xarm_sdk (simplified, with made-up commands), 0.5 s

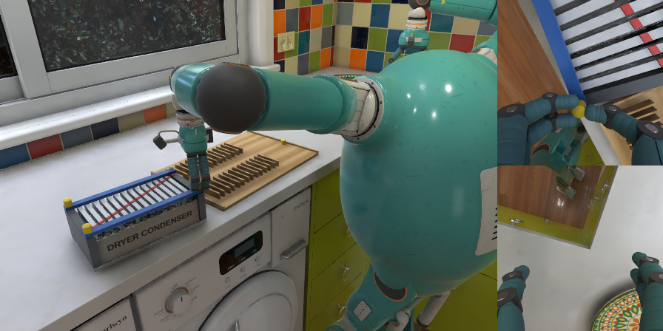R 311 -348 201, 1 1 -100, 84 54 1, 126, tips 0 -75 146, 12 74 147, -12 74 147. L 203 476 96, -7 3 -100, 96 -26 -7, 6, tips 0 13 128, 12 -10 130, -12 -10 130. Base. Camera -514 767 525, 77 -46 -45, -52 -85 -3
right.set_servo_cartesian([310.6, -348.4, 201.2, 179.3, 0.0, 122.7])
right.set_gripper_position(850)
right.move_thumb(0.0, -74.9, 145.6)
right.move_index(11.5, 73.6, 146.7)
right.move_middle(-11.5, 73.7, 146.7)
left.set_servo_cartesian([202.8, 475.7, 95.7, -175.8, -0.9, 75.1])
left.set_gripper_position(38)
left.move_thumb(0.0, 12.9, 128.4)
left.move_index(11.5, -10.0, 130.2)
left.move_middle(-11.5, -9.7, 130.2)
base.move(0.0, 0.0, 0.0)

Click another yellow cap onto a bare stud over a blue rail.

right.set_servo_cartesian([311.1, -347.8, 201.1, 179.4, -0.1, 122.8])
left.set_servo_cartesian([202.7, 475.5, 81.8, -175.6, -0.7, 75.0])
left.set_gripper_position(0)
left.move_thumb(0.0, -0.6, 120.3)
left.move_index(11.5, 3.0, 123.0)
left.move_middle(-11.5, 1.9, 123.4)
